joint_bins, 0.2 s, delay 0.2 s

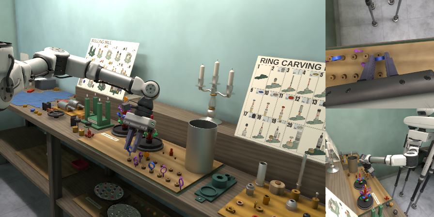R joints -36 96 103 98 63 90 -60, 652 -107 55, -45 1 -89, -2 100 2, 23. Torso joints 679. Camera -34 -705 461, 80 54 -27, 58 -81 7

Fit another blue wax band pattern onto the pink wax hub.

132 139 126 129 142 122 93 51 128
